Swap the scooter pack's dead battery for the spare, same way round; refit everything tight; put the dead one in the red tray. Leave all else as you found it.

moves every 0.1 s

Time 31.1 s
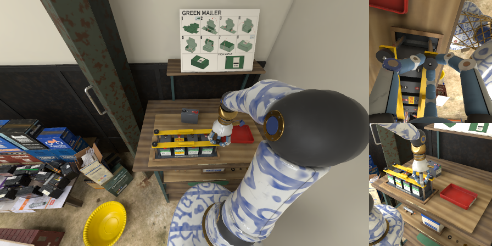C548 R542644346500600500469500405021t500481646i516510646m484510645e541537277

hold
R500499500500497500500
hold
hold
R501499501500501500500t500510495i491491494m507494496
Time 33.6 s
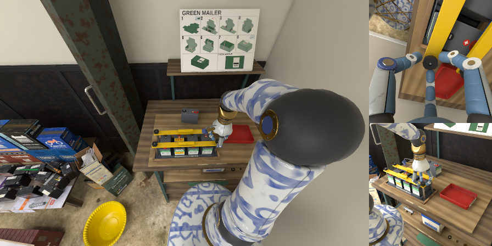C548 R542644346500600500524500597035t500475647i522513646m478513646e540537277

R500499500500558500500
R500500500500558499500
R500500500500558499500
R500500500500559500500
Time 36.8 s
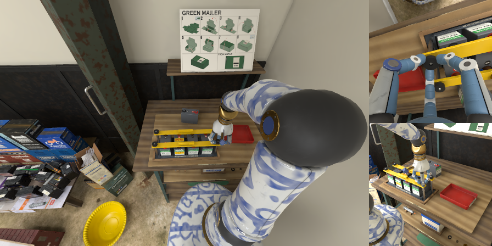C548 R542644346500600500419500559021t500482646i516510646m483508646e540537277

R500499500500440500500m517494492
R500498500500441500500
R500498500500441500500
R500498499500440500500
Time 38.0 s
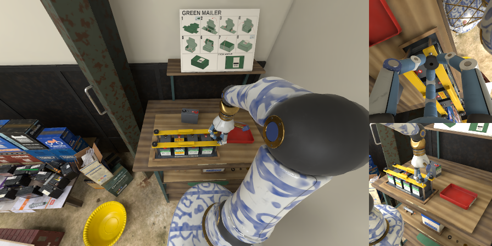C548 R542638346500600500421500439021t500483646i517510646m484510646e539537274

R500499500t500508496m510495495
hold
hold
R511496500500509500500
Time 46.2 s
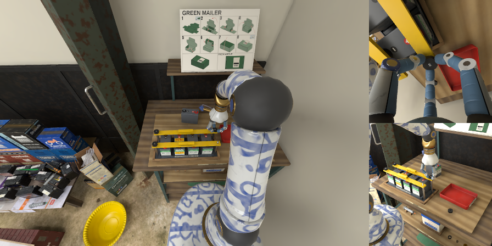C548 R541644366500600500576500565021t500481645i516508645m483509646e534543295

R501499500500439501500
R501499500500439500500
R501499500500439500500
R501499500500438500500
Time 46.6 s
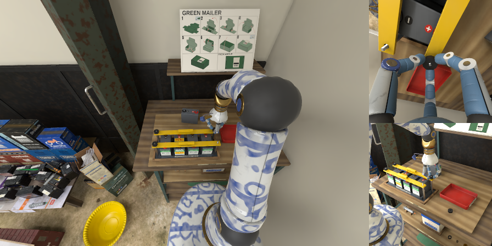C548 R541644366500600500509500600021t500481645i516508645m483509646e537543294

R502499500499438500500
R502499501499439501500
R501499501500439501500
R501499501500439501500
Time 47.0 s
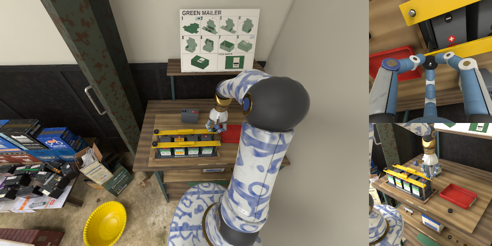C548 R541644366500600500421500561021t500481645i516508645m484509646e540543294

R501499501500438500500i485495492m514490492
R501499501500438500500
R501499501500438500500
R501500501500438500500
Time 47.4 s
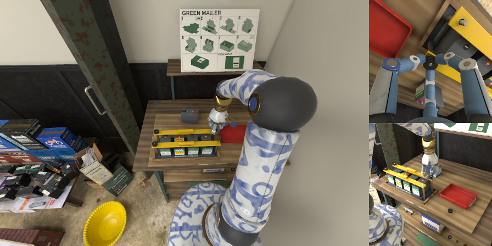C548 R541644366500600500403500476021t500482645i516509645m483509646e542543294

R500499502500439501500
R500499501500439501500
R500500501500438500500
R500499501500442500500
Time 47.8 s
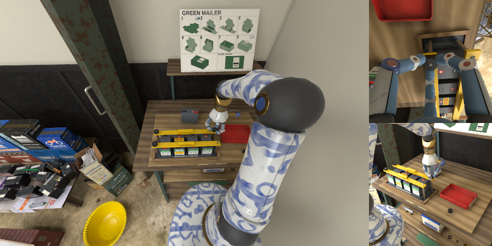C548 R541644366500600500457500410021t500482645i515509645m483509646e545543294

R500499501500463500500
R500500501500486500500
hold
hold
Rt500508496i490495495m513492494
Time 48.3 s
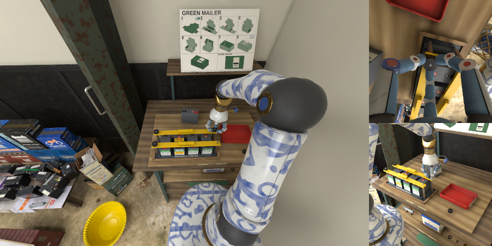C548 R541644366500600500478500402021t500482645i515510645m482509646e547543294

R499499500500506500500t500503499i496498498m504497498
R499499500500527500500t500499500i501500500m499500500
R499500500500549500500t500499500i501501500m499500500
R499500501500560500500t500498500i501502500m498500500
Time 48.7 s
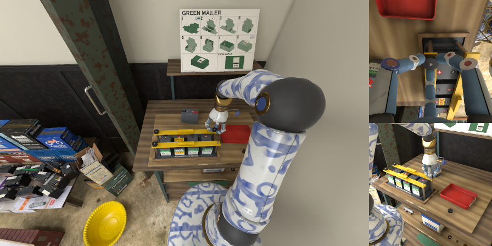C548 R541644366500600500445500416025t500480645i518509645m481510646e545543294

R500500500500562499500t500498500i500502500m498500500
R500500500500562499500m498501500
R500500500500562499500
R500500500500562500500
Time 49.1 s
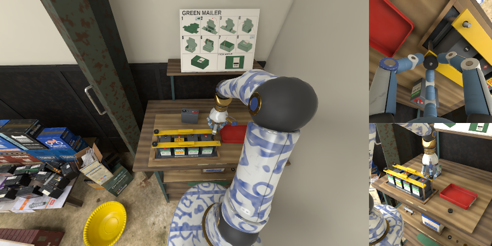C548 R541644366500600500400500491028t500478646i519511646m479511646e542543294

R500499500500562500500i500501499
R500500500500562499500t500499500m499500500
R500500500500562499500t500498500i501501500m499501500
R500500500500562500500
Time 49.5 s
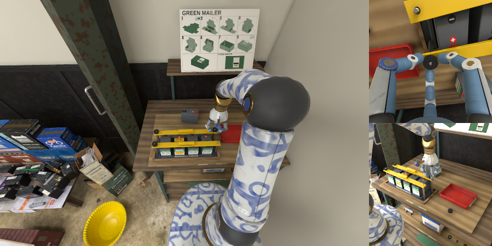C548 R541644366500600500431500572030t500478645i519512645m479511646e540543294

R501500500500562500500i502500501
R500500500500562499500t500498501i502500501
R500500500500562499500i502500501m500501500
R500499500501562500500i502501501
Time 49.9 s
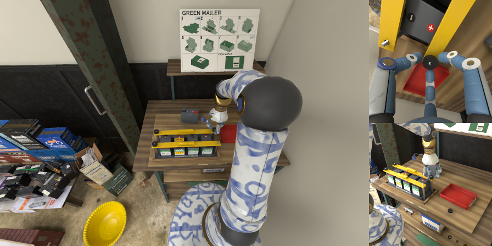C548 R541644366500600500513500599033t500475646i521512646m478512646e537543295

R500500500501562500500e490500500
R500500500500562500500t500499500
R500500500500562499500
R501499500500561499500
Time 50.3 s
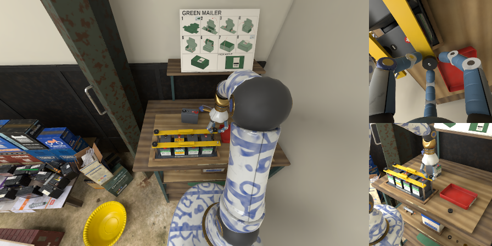C548 R541644366500600500586500551035t500474646i522513647m478513646e533543295

R500499499500561500500
R500500500500562500500
R500500500500562499500
R500500500500562499500
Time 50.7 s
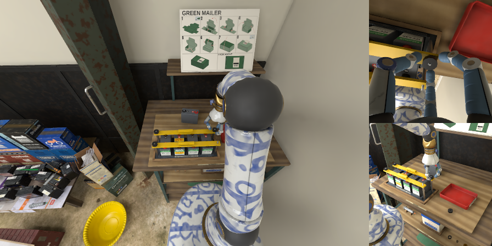C548 R541644366500600500594500465035t500474646i522513647m478513646e530543295

R500500500500562499500
R500500500500562500500
R500500500500557500500
R500500500500536499500
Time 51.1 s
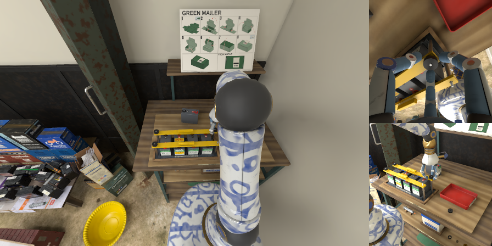C548 R541644366500600500533500406035t500474646i522513647m478513646e526544296

R500500500500514499500
hold
hold
R500500499500499500500t500502500i498499500m502499500
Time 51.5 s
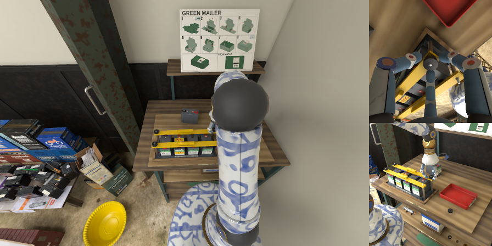C548 R541644366500600500521500402035t500474646i522513647m478513646e525544296

R500500499500498500500t500505500i496497500m504498500
R500499499500496500500m504498500
R500499500500492500500t500505500i496497500m504498500
R500500500500472501500t500501500i498499500m501499500
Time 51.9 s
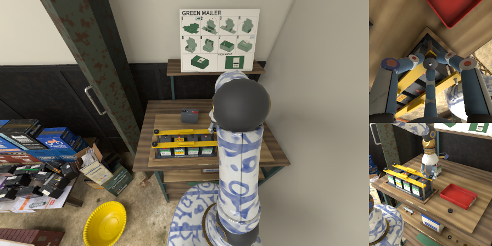C548 R541644366500600500531500405025t500479647i518510647m482510647e526544295

R500500500500452501500t500505498i493496497m507496497
R500500500500441500500t500510495i487493493m513493493
R500499500500439500500t500513493i484490490m518492490
R500499500500438501500t500512494i485490491
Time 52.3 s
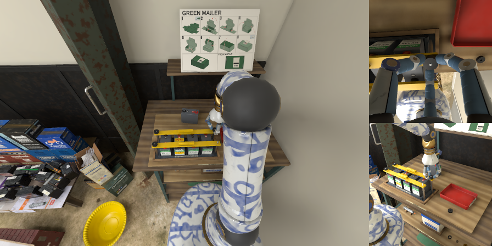C548 R541644366500600500592500460021t500481645i516510646m483508645e529543295

R501499500500438501500t500511495
R501499500500438501500
R500499500500439500500m517494492
R500498500500438500500
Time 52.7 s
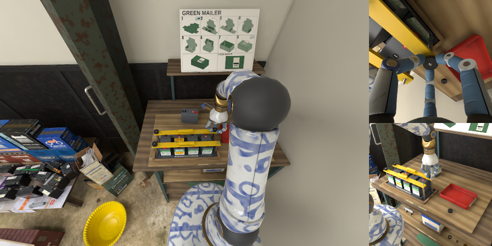C548 R541644366501600500589499546021t500481645i516509646m483508645e533543295

R500498500500438501500
R500499500500439501500
R501499500500439501500
R500499500500439500500
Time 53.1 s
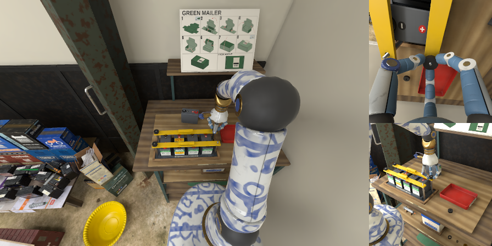C548 R541644366500600501520500598021t500481645i516509646m484508645e536543294

R500499500500438500500
R500499500499438500500
R500499500499438500500
R500499500500439501500
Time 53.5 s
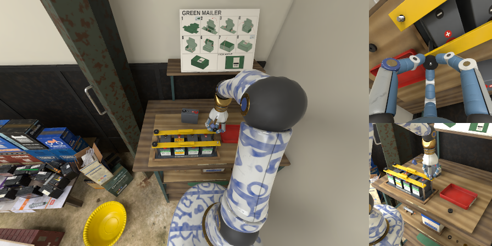C548 R541644366500600500436500577021t500481645i516509646m484508645e539543294

R500499500500439501500i485490491m517495492
R500499500500438500500
R500499499500438500500
R500499499500438500500
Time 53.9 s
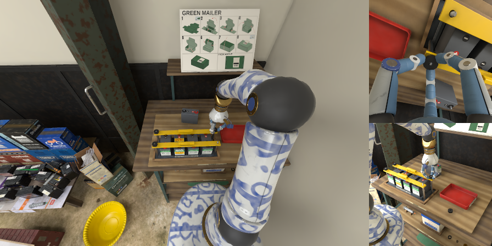C548 R541644366500600500400500510021t500481645i517509646m484509645e542543294

R501499499500438500500
R501499499500439500500
R501499499499439500500
R501499499499438500500
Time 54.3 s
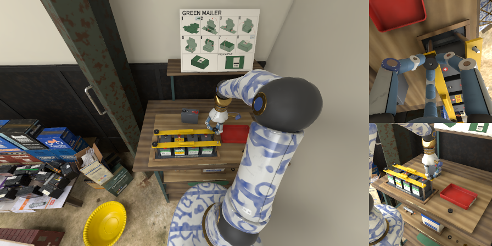C548 R541644366500600500438500421021t500481645i517509646m484509646e545543294

R501499500500442501500
R501499500500463501500
R501499500500486500500
hold
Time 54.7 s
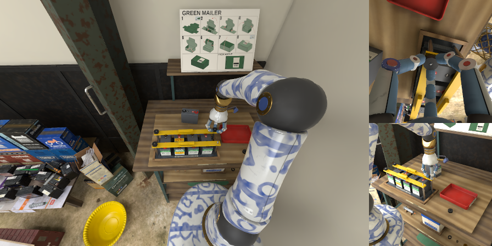C548 R541644366500600500478500402021t500482645i517509646m484509646e547543294

hold
R501499500500502500500t500505498i492495496m509497496
R501499500500506500500t500501500i499500500m501500500
R501499499500527500500t500499500i501500500m499500500
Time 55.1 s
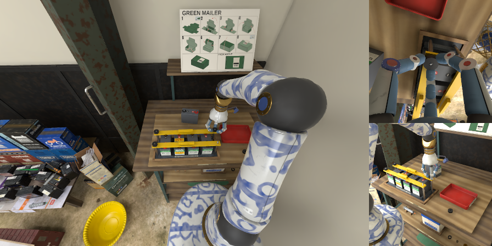C548 R541644366500600500475500403022t500481646i517509646m484510646e547543294

R501499499500549499500t500498500i501501500m499500500
R501499499500560499500t500498499i502501499m499501499
R500500500500562499500t500498500i502502500m498501500
R500500500500562500500
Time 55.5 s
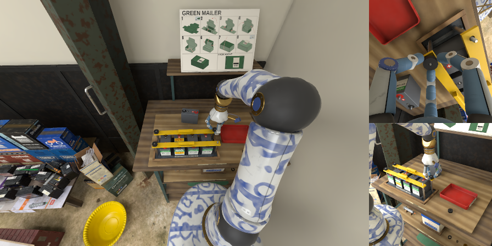C548 R541644366500600500409500458028t500478646i520511646m481512646e544543294

R500500500500562500500t500499500m498500499
R500500500500562499500t500499500i502501500m498501500
R500500500500562499500t500498500m498501500
R500500500500562500500t500498501m498501501
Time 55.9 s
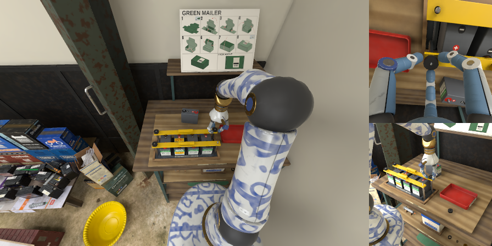C548 R541644366500600500411500546032t500476646i521512646m479512646e541543294

R500500500500561500500t500498501i501501501
R500500500500562499500
R500500500500562499500
R500499500500562500500
